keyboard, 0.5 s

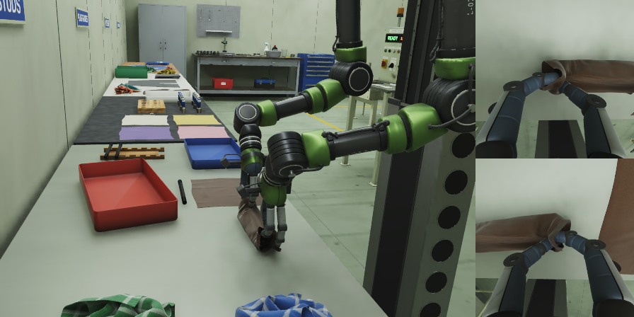R 52 448 1081, 2 100 -8, -21 8 97, 11, tips 0 -8 144, 12 3 141, -12 37 147. L 91 446 898, -1 100 8, -21 -8 97, 12, tips 0 9 145, 12 -2 140, -12 -38 147. Base. Camera 1316, 1 29 96, 100 -4 0

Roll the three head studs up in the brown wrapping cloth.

R> d3 f1 x11 L> d2 f1 w1 x12
